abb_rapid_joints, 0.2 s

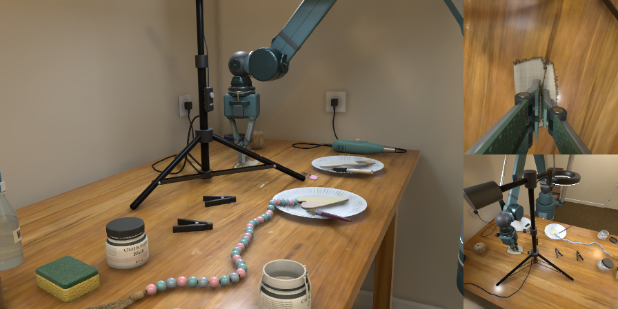R joints 2 33 139 0 90 -104, 813 -26 38, 0 0 -100, 98 21 0, 2. Torso joints 73. Camera 168 1242 376, 46 -86 -23, -88 -47 -2
MoveAbsJ [1.9,33.5,139.3,0.1,90.0,-103.9], vmax, fine, tool0;
g_MoveTo 1.7;
Set_torso [72.9];

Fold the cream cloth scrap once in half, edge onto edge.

MoveAbsJ [1.8,33.9,139.2,0.1,90.1,-103.8], vmax, fine, tool0;
g_MoveTo 0.0;
